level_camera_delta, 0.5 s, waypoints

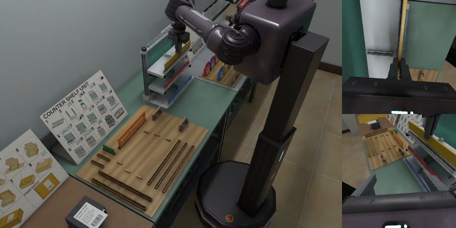R 256 824 1412, -66 54 -52, -62 0 79, 110. L 39 838 1395, -3 100 1, 87 3 -50, 5. Base. Camera 1137, 0 69 72, 100 0 0

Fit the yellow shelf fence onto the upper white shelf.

R500500500500500500500 L499502503500500500495 B500500500
